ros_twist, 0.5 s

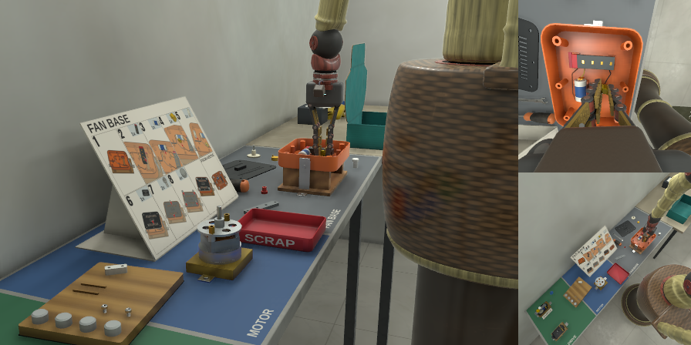R 455 -267 96, 0 0 -100, -96 -27 0, 12. Base. Camera -88 995 414, 49 -83 -27, -86 -51 0

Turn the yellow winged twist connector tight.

twist: {linear: {x: 0.000, y: 0.001, z: 0.000}, angular: {x: 0.00, y: -0.01, z: 0.00}}
gripper: {position: 0.025}
cmd_vel: {linear: {x: 0.000, y: 0.000}, angular: {z: 0.000}}
